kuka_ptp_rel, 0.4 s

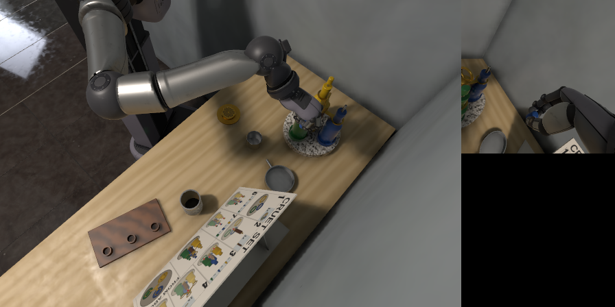R joints 95 63 95 98 64 70 -128, 587 -261 286, 9 4 -100, 97 -23 8, 5, tips 13 30 104, 20 47 105, 4 49 104, -8 36 47. Torso joints 835. Base. Camera 540 -645 873, -13 40 -91, 95 32 0

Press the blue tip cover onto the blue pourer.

PTP_REL {A1 1.42, A2 -4.75, A3 0.27, A4 -4.19, A5 1.45, A6 0.65, A7 -1.92}
GRIP(0.0)
SET_index({index_x 0.0, index_y -1.0, index_z -1.0})
SET_base({forward 0.3, left -0.1, turn_left 0.01})
